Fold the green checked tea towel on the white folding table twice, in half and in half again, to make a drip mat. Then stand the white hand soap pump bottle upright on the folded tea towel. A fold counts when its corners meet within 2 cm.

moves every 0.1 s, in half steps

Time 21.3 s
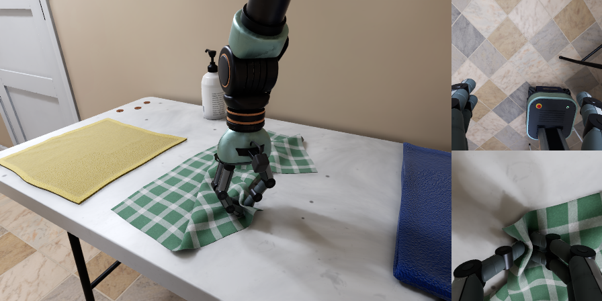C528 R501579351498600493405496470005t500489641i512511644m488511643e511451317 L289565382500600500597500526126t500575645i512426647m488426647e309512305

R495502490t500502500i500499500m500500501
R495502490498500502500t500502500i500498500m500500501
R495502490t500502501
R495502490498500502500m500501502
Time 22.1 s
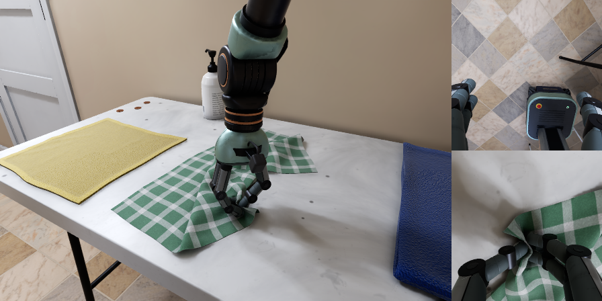C528 R500579351497600492405494470000t500492641i512508644m488507642e512452316 L289565382500600500597500526126t500575645i512426647m488426647e309512305

Rm500500501
hold
hold
R491488493490502497500
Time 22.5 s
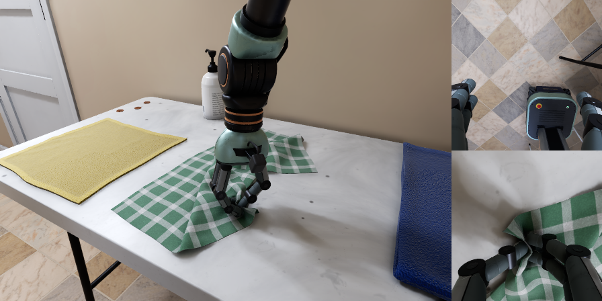C528 R500579351496600492405494470000t500492641i512508644m488506642e512452316 L289565382500600500597500526126t500575645i512426647m488426647e309512305

R483470496481504492500e493482531
R472458501479508490500t500503500i500498500e490474541
R458452503481516490500t500500501i500500501m500501501e496490517
R448446506485522490500t500497502i500502501m500502502e499496506
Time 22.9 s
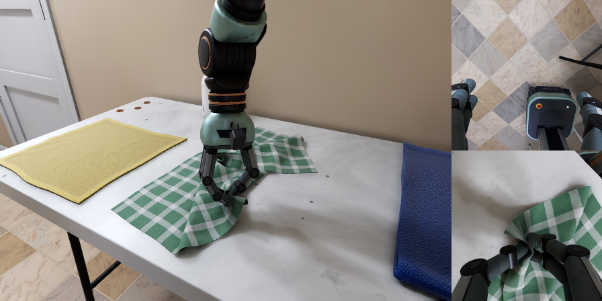C528 R494572351501598478403496478000t500493642i512508645m488508644e511449321 L289565382500600500597500526126t500575645i512426647m488426647e309513305

R446446504489524487500t500498502i500501501e500500500
R444446502492528485500t500499501m500500501e498498504
R444450502498530484500t500501500i500499500m500499500e500502500
R444464504505530487500t500502500m500498500
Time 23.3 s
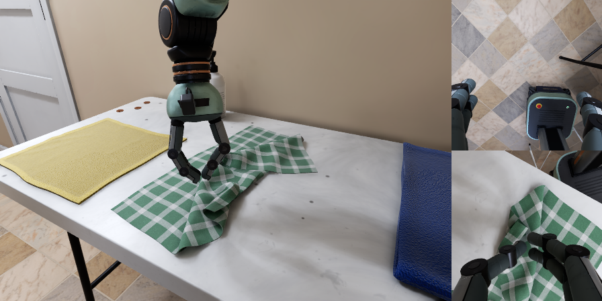C528 R482561353507596472400506498000t500491644i512509645m488509646e510449322 L289565382500600500597500526126t500575645i512426647m488426647e309513305

R444482504513530495500t500503499i500498499m500497499
R450502501518530500500t500501502i500498501m500497501
R458518499519530504500t500501502
R460528500519530508500t500501502i500498501m500498501
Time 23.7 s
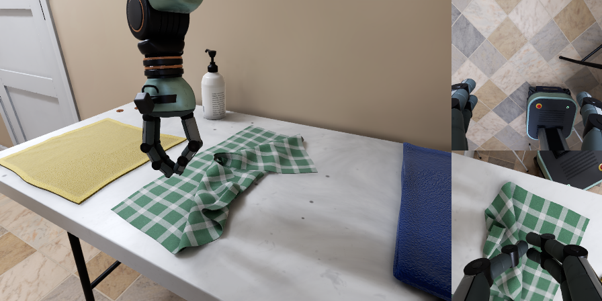C528 R471561354503598482402507521000t500493645i512507646m488506646e511455316 L289565382500600500597500526126t500575645i512426647m488426647e309513305

R462532500521530510500t500499500i500501500m500500501
R468528500517524510500t500504498i500497499m500496499
Rt500509496i500494498m500493497
Rt500511495i500492497m500492496
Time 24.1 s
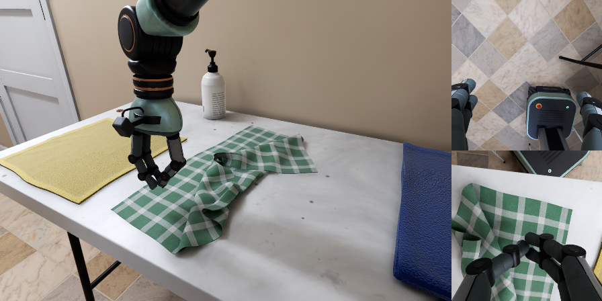C528 R465566355494600493407497537000t500495644i512505646m488504646e511465307 L289565382500600500597500526126t500575645i512426647m488426647e309513305

R500498500t500508497
Rt500501500i500499500m500499500
Rm500499500
R504498498498502500500t500500499
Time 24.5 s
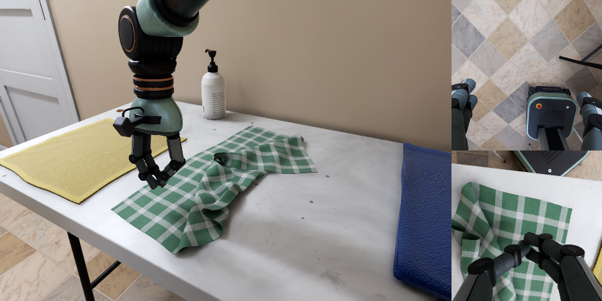C528 R465566355494600493407498536000t500496645i512505646m488504646e511465307 L289565382500600500597500526126t500575645i512426647m488426647e309512305

R516498498494504503500t500498500i500501500m500501500
R528498499490506503500t500495500i500504500m500504500
R534498498488508503500t500491501i500508500m500508500
R534498498487510505500t500493501i500506501m500506500
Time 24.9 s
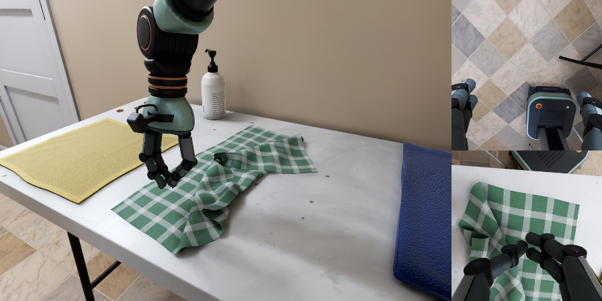C528 R470567355492599487409498541000t500491645i512508646m488508646e511460312 L289565382500600500597500526126t500575645i512426647m488426647e309513305

R534496498487510505500t500492500i500508500m500508500
R534496498489510505500t500495500i500505500
R536498498489510505500t500494500i500506500m500507500
R534498498490510505500t500495500i500505500m500506500
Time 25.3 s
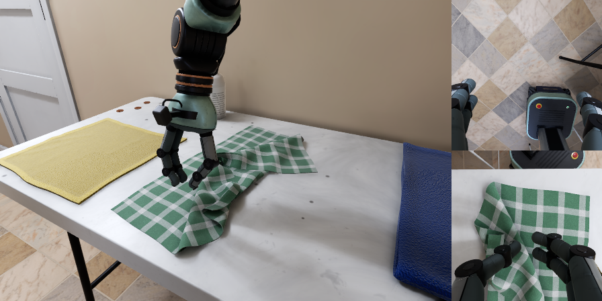C528 R478567355486597478412498548015t500483645i512515646m488515646e511456315 L289565382500600500597500526126t500575645i512426647m488426647e309513305

R534498498491510507500t500494500i500506500m500506500
R534496496491510507500t500495500i500506500m500505500
R534496496493510507500t500495500i500505500m500505500
R534498498494510505500t500495500i500506500m500506500
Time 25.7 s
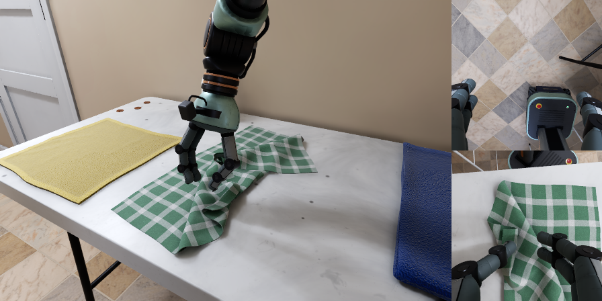C528 R485567355479594473416497555028t500477645i512522646m488522646e511455316 L289565382500600500597500526126t500575645i512426647m488426647e309513305

R530498497496510504500t500496500
R524496495496508504500
R514496496498504502500
hold
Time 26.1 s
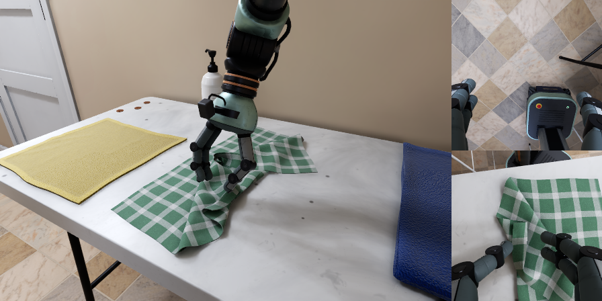C528 R490567355474593472420496559036t500473645i512526646m488526646e511456315 L289565382500600500597500526126t500575645i512426647m488426647e309513305

hold
R497512494507500489500
R497524492514500480500
R495530490516498482500
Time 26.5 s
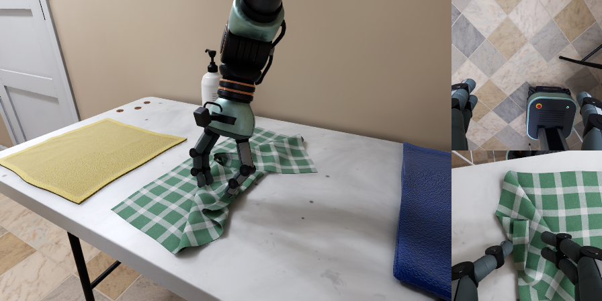C528 R490570354481595477419499559036t500473645i512526646m488526646e511454316 L289565382500600500597500526126t500575645i512426647m488426647e309513305

R495528492519500486500
R495526492519502492500
R497520494518502496500t500504500i500496500m500496500
R498512496512502499500t500512500i500489500m500488500
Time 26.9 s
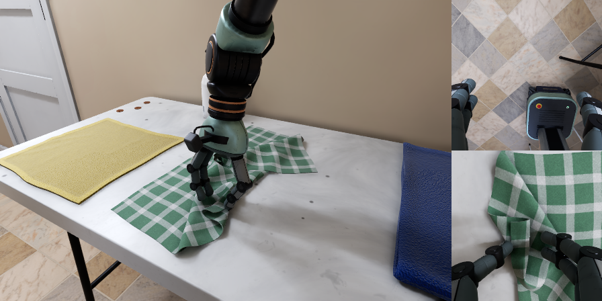C528 R490576354488599489420497560035t500474645i512526646m488526646e512455314 L289565382500600500597500526126t500575645i512426647m488426647e309513305

R500502498508500499500i500489500
Rt500512500i500488500m500488500
Rt500503499i500498499m500498499
Rt500507497i500495498m500495498
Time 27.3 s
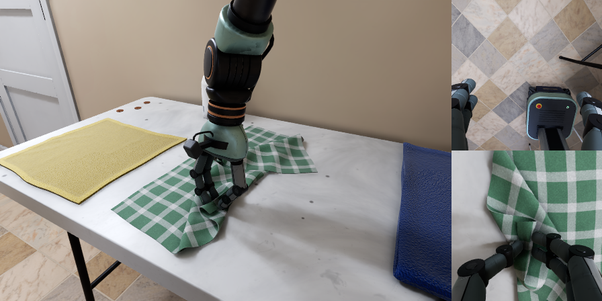C528 R490577354488599493420495560010t500486645i512514646m488513646e511452317 L289565382500600500597500526126t500575645i512426647m488426647e309513305

Rt500510496i500492497m500492497
hold
hold
Rt500503499i500497499m500497499
Rt500504499i500497499m500497499
